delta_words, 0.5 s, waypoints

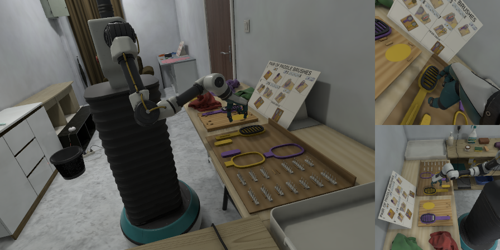R 184 422 909, 1 100 0, 97 -1 23, 37, tips 15 11 124, 15 82 126, 6 44 74, -10 40 66, -21 39 60. Base. Camera 525, -6 42 90, 99 14 0

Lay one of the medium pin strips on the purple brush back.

R right 11 down 1 near 153 cw 46 tipleft 1 open 1t500500500i500500500m500500500r500500500l500500500 B500500500
